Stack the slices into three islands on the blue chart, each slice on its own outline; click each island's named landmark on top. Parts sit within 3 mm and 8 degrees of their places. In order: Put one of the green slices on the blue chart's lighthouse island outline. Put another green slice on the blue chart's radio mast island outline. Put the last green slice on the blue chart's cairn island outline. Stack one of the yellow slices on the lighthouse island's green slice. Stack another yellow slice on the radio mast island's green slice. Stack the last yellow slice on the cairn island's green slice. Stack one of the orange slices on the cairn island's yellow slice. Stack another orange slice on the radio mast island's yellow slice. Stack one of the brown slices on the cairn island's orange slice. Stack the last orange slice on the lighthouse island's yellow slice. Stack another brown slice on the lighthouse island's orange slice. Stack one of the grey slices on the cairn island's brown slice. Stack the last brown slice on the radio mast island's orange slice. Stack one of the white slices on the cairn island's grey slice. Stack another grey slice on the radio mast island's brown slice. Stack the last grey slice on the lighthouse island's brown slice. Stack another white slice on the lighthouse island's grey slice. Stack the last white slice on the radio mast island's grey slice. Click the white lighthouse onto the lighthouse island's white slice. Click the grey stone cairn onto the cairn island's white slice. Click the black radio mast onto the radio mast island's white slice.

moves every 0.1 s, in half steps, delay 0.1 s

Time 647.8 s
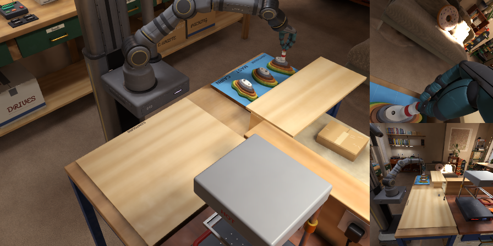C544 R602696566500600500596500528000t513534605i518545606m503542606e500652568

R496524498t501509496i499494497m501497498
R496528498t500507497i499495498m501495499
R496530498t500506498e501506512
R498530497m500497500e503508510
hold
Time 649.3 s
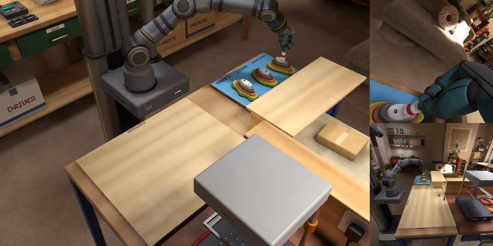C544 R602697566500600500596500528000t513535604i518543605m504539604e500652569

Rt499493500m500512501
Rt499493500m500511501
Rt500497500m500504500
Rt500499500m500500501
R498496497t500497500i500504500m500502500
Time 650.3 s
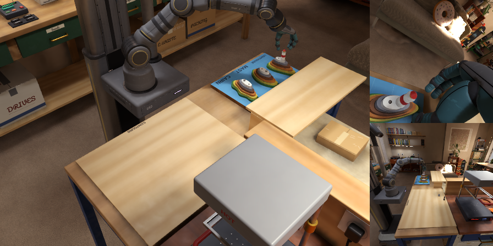C544 R597693557500600500598500519038t512514604i518565605m504565605e496647568

R421496362500544500500
R418500356501546502500e451458490
R417500354501548502500
R418500356500548500500
R418500356498548501500
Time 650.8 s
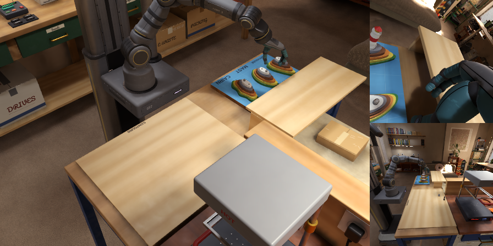C544 R582693530500600501599500488040t512513604i518565605m504565605e487638566

R417500354498546501500
R417498354498546501500e491492482
R417498354500546500500
R420500354500548500500
R420500354500548500500
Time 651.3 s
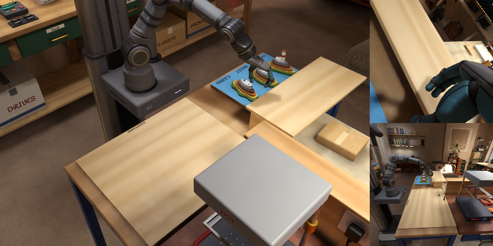C544 R564693499501600500589500455040t512513604i518565605m504565605e482635561

R419500353498548501500
R418500356498546501500e530520464
R418500356498546501500e537526456
R418504356500546500500e541530448
R420510357500546500500e539534437
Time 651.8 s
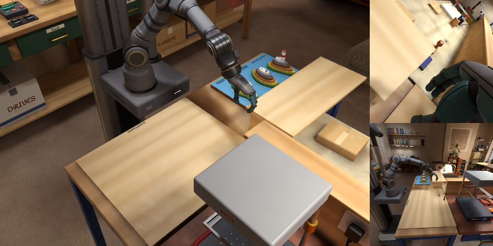C544 R546693468500600500568500426040t512513604i518565605m504565605e486638554

R422530363500544500500e537540431
R429554373500540500500
R443578400498532501500
R458592426498524501500
R474592457497516500500
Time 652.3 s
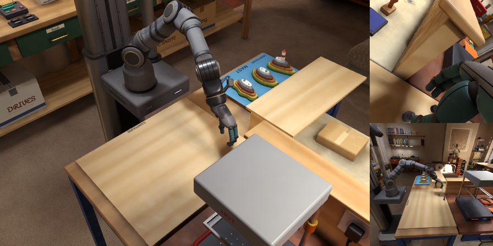C544 R530703441500600501543501410040t512513604i518565605m504565605e494646539

R486582475
R494564489
R496544495500502500500
R499524498
hold
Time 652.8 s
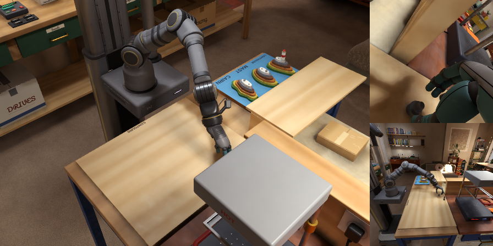C544 R528718437500600500538500407040t512513604i518565605m504565605e497651533

R499502498
hold
hold
R500508500t500503500i500498500m500497500
R500514500t500505500i500495500m500495500
R500518500t500505500m500495500
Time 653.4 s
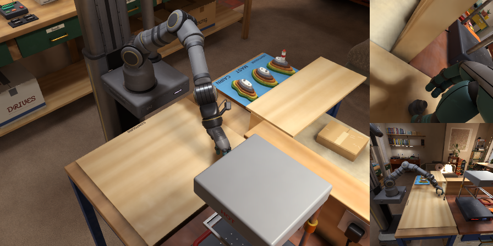C544 R528720437500600500538500407035t513515604i518563605m504563605e497652533

R499512498t500507500i500494500m500493500
R500508500t500511500i500490500m500490500
R500504500t500510500i500489500m500489500
Rt500506500i500495500m500495500
Rt500503500i500496500m500496500
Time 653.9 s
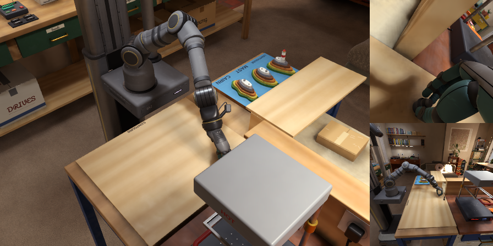C544 R528722437500600500538500407012t513526605i518551605m504551606e497653533

Ri500499499m500499499
Rt501507498i500496499m500497499
Rt501512496i500494498m500495498
R499498498i500493498m500495498
R499478498t500508498i500495499m500494498e502500506
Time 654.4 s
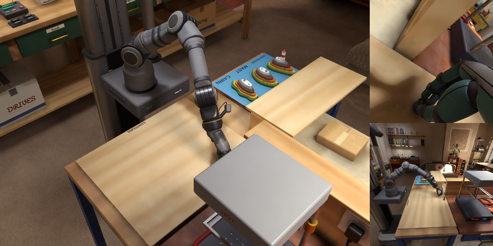C544 R528722437500600500538500407009t513528604i518549605m503551606e497653533

R498452501t500507498
R503414513500494500500
R509386531500486500500
R519382564500470500500
R529402599500456500500
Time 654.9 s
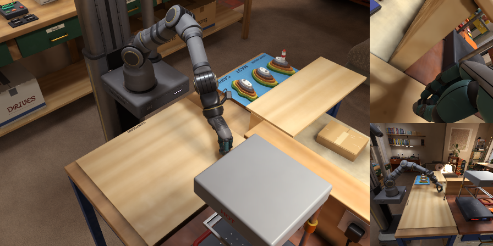C544 R530704441500600500544500410009t513528604i518549605m503551606e494646538

R536436629500442500500t500509497i499495498m501494497e436430570
R540464643500434500500t501511497i499494498
R544486651501430502500t501512496m501493497
R545496652503430500500
R546500654503430500500
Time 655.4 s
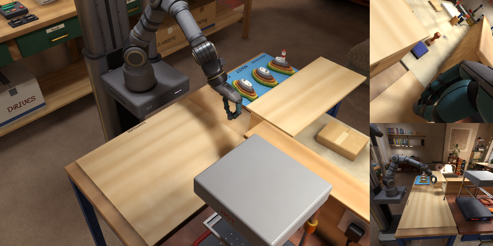C544 R538695468500600499577499436009t513528604i518548605m504551606e481634549

R546502654501430502500
R546502654500430500500
R546502654500430500500
R544502648503432500500
R541504641503436500500
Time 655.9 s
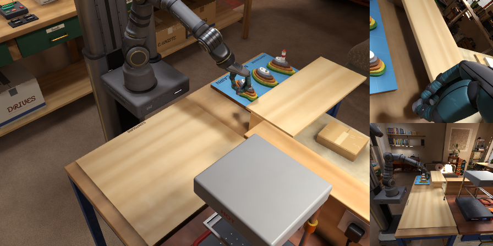C544 R548696501500600499599500483009t513528604i518549605m504551606e466628553

R536508624503444500500
R531512608502452499500t500509497i499495498
R525518584500460500500t501511496i499494497m500492496
R520522565500468500500t500507498i500496499m500494497e522506516
R513524543500480500500i500497499e521506514
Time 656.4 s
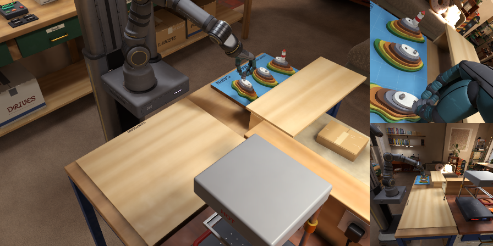C544 R556699527500600499597500523009t513528604i517548605m503551606e466628555

R507522525502488499500
R502514509
hold
hold
R499500498
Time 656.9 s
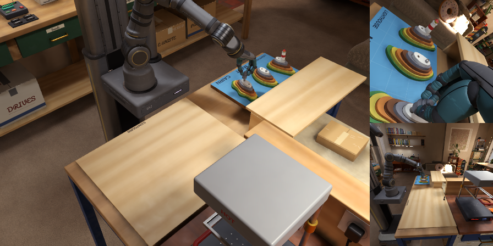C544 R557702530500600500596500529009t513528604i518549605m503551606e468629556

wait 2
R502502499
R502506499
R502510499
R500514497
R500514497
